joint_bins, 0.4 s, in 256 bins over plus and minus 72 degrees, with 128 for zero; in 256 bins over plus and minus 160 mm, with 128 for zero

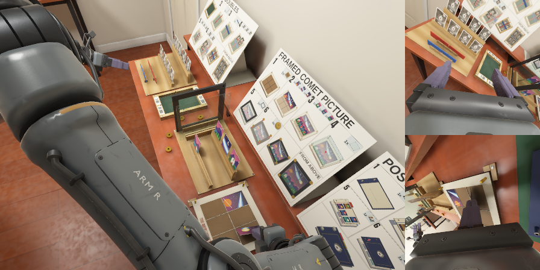R joints -7 67 -29 65 -48 30 -80, 291 -516 56, 24 56 -80, -47 -65 -60, 0. L joints -38 32 8 115 -18 -12 -128, 394 327 172, 80 -26 -53, -8 -94 34, 94. Torso joints 605. Base. Camera 19 -565 807, 43 45 -78, 71 -70 -1

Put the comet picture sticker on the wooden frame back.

145 126 113 119 118 130 115 0 128 128 128 128 128 128 128 255 128 128 128 128
